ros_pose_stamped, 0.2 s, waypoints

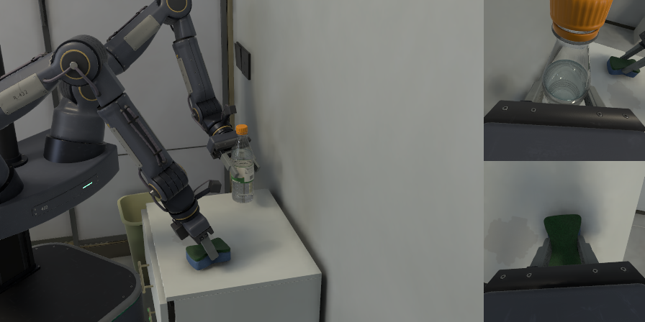R 509 107 508, 20 35 -92, 87 -49 0, 44. L 461 366 602, 79 -37 -50, -42 -91 0, 59. Camera 1215 -892 1291, -47 78 -41, 86 52 -1
right_pose: {position: {x: 0.5087, y: 0.1073, z: 0.5084}, orientation: {x: -0.844, y: -0.496, z: -0.177, w: 0.104}}
right_gripper: {position: 0.0441}
left_pose: {position: {x: 0.4609, y: 0.3661, z: 0.6015}, orientation: {x: 0.844, y: -0.187, z: 0.490, w: 0.109}}
left_gripper: {position: 0.0585}

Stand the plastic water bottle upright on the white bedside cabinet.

right_pose: {position: {x: 0.5083, y: 0.1079, z: 0.5055}, orientation: {x: -0.843, y: -0.496, z: -0.179, w: 0.107}}
right_gripper: {position: 0.0840}
left_pose: {position: {x: 0.4606, y: 0.3668, z: 0.5855}, orientation: {x: 0.844, y: -0.187, z: 0.490, w: 0.109}}
left_gripper: {position: 0.0527}
